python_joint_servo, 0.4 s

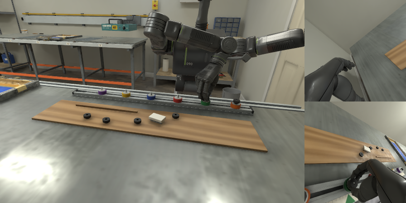R joints 125 -1 -102 99 -96 102 -44, 472 43 45, 0 0 -100, 77 -64 0, 16, tips 8 31 123, 24 61 125, 7 63 125, -10 42 56, -22 41 51. L joints 137 60 -71 85 87 -106 24, 504 383 333, 0 0 -100, -100 0 0, 96, tips 15 12 123, 21 -106 124, 4 -106 125, -13 -107 122, -28 -104 102. Torso joints 132. Base. Camera 1186 -51 337, -89 -17 -42, -20 98 2
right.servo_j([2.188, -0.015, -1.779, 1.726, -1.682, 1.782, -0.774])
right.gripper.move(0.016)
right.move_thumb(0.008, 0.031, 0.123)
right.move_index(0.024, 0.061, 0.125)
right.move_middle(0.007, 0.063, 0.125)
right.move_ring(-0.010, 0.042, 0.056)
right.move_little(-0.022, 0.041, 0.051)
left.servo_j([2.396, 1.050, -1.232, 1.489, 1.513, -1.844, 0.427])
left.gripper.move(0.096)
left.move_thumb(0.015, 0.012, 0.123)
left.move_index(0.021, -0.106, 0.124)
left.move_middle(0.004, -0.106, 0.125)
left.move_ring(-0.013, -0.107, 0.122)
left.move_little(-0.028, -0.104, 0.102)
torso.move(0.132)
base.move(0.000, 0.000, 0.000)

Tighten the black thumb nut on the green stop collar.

right.servo_j([2.143, -0.054, -1.753, 1.636, -1.638, 1.883, -0.655])
right.gripper.move(0.000)
right.move_thumb(0.027, 0.059, 0.112)
right.move_index(0.022, 0.048, 0.120)
right.move_middle(0.006, 0.050, 0.119)
right.move_little(-0.022, 0.042, 0.050)
left.servo_j([2.391, 1.052, -1.233, 1.490, 1.512, -1.840, 0.426])
torso.move(0.133)
